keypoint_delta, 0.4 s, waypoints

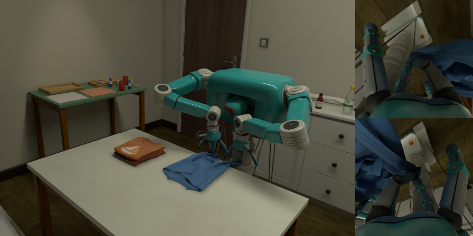R 208 657 1370, 6 99 11, 44 -12 89, 0, tips 0 -6 124, 76 0 121, 0 8 124, -75 0 122. L 335 659 1272, 6 99 11, -44 12 -89, 0, tips 0 -1 123, 82 0 119, 0 -9 127, -76 0 122. Base. Camera 655, 1 33 94, 100 -3 0

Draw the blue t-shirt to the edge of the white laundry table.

R494517490504500507500501499t500517489i500500500m500479486r500500500 L490518489502501503502500503t500487491i500500500m500528481r500500500
